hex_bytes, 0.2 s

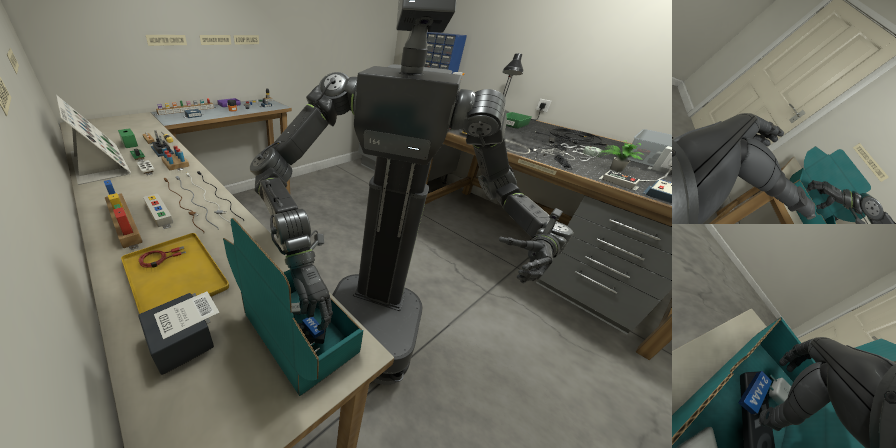R -26 553 448, -11 98 -15, 63 -5 -78, 61, tips 12 2 104, 20 76 106, 5 76 105, -8 34 55, -18 33 49. L 427 435 539, -99 -11 -6, -5 -4 100, 81, tips 13 10 103, 18 -89 104, 3 -89 105, -11 -90 102, -24 -88 86. Base. Camera 627, 3 57 82, 100 -4 0

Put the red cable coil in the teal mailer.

7CD7CD73B80D7E081A3F2800800800800800800800800800800800800800800800800800800800800800000800800800800800800800800800800800800800800800800800800
